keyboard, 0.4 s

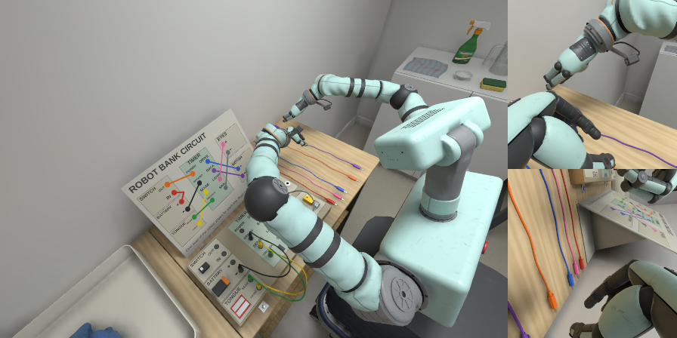R 89 631 798, -49 78 39, -68 -6 -73, 12, tips 13 22 104, 13 56 105, 5 37 62. L 132 602 622, 72 69 3, 13 -8 -99, 11, tips 13 -23 104, 13 -56 106, 5 -37 62. Base. Camera 1568, -7 77 64, 100 9 0

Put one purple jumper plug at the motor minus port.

R> a20 f47 w35 i7 q1 j3 L> d28 f36 w18 k1 q4 l1
